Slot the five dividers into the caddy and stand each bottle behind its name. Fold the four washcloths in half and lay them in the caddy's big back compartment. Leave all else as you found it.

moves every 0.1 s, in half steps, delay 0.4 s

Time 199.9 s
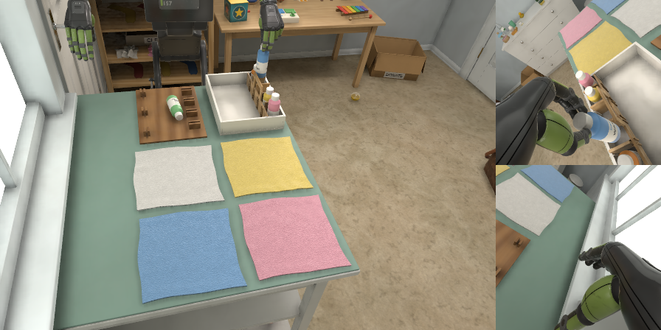C544 R388654533500600501518501402096t515488623i521606624m504606625r487607622l472604602e349577618 L529665575500600500476500597019t516471624i524437625m507438625r490457556l478458550e572630656

L499536502
L497536503
L499530504
L499524502
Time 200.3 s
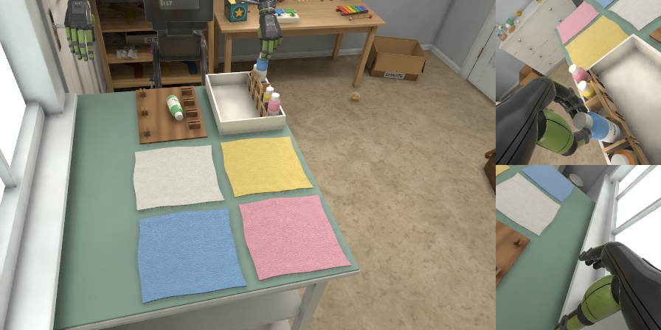C544 R388654533500600501518501402096t515488623i521606624m504606625r487607622l472604602e349577618 L529674575500600500476500597019t516471624i524437625m507438625r490457556l478458550e573633657

L499516502
L497510501
L499506502
L499506502
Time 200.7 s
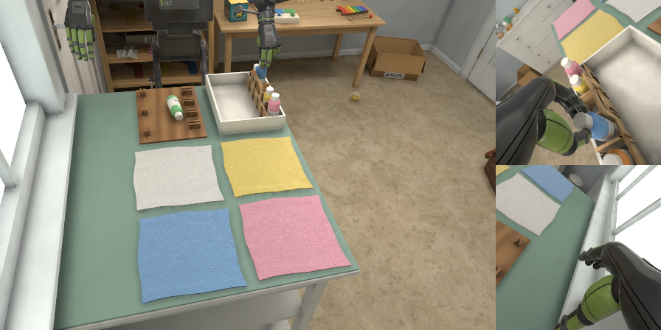C544 R388654533500600501518501402096t515488623i521606624m504606625r487607622l472604602e349577618 L529682575500600500476500597019t516471624i524437625m507438625r490457556l478458550e573635658

L499506502t502480494
hold
hold
L499500502t501484496i498511497m500505498
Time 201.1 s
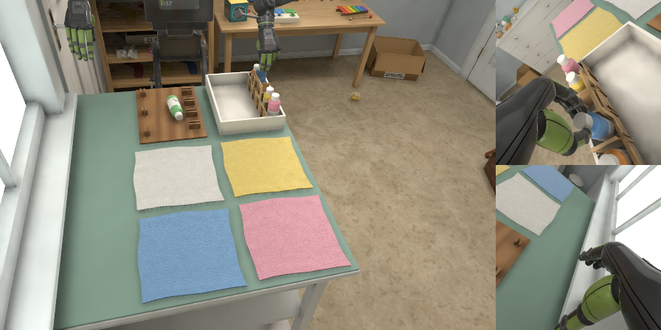C544 R388654533500600501518501402096t515488623i521606624m504606625r487607622l472604602e349577618 L529685575500600500476500597019t516471624i524437625m507438625r490457556l478458550e573636658

Lt500495499i499504499m500502499
Lt500501500i500499500m500499500
Lt500503500i500496500m500496500
Lt500504500i500495500m500495500
Lt500508500i500491500m500490500r500502504l501502502
